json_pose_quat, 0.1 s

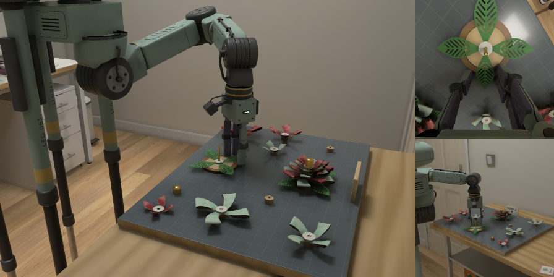R 579 36 45, 0 0 -100, -72 70 0, 44. Base. Camera 874 -784 449, -38 84 -39, 91 41 0
{"arm": {"position": [0.579, 0.036, 0.045], "rotation": [0.003, 0.390, -0.921, 0.001], "gripper": 0.044}, "base": [0.000, 0.000, 0.000]}

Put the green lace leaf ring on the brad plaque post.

{"arm": {"position": [0.579, 0.036, 0.050], "rotation": [0.001, 0.390, -0.921, 0.001]}}
